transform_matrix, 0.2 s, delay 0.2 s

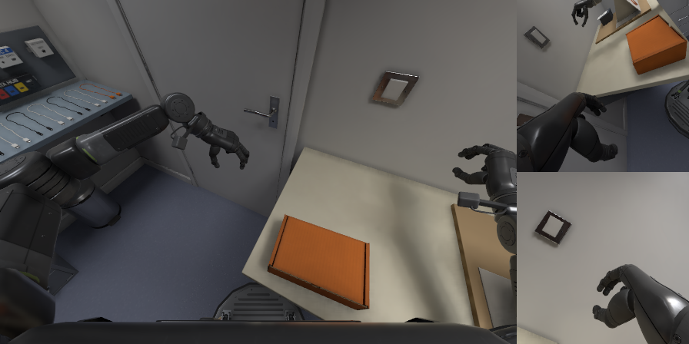R 395 -535 1096, 75 -20 -63, 56 -32 76, 26, tips 15 26 124, 23 67 125, 6 67 125, -10 40 66, -21 39 59. L 468 93 1011, 0 0 -100, -5 100 0, 64, tips 15 -7 124, 24 -86 126, 7 -87 125, -10 -40 66, -21 -39 60. Base. Camera 70 -1 1447, 64 0 -77, 0 -100 0
right matrix: 0.355 0.561 0.748 0.395 0.926 -0.324 -0.196 -0.535 0.132 0.762 -0.634 1.096; gripper: 0.026; thumb: 0.015 0.026 0.124; index: 0.023 0.067 0.125; middle: 0.006 0.067 0.125; ring: -0.010 0.040 0.066; little: -0.021 0.039 0.059
left matrix: -0.999 -0.049 0.002 0.468 -0.049 0.999 0.002 0.093 -0.002 0.002 -1.000 1.011; gripper: 0.064; thumb: 0.015 -0.007 0.124; index: 0.024 -0.086 0.126; middle: 0.007 -0.087 0.125; ring: -0.010 -0.040 0.066; little: -0.021 -0.039 0.060
base: 0.000 0.000 0.000

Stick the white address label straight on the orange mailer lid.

right matrix: 0.609 0.407 0.681 0.390 0.788 -0.409 -0.460 -0.623 0.091 0.817 -0.570 1.129; gripper: 0.028; thumb: 0.015 0.026 0.125; index: 0.023 0.069 0.125
left matrix: -0.999 -0.049 0.002 0.468 -0.049 0.999 0.001 0.093 -0.003 0.001 -1.000 1.011; thumb: 0.015 -0.006 0.125; index: 0.024 -0.085 0.125; middle: 0.006 -0.087 0.126
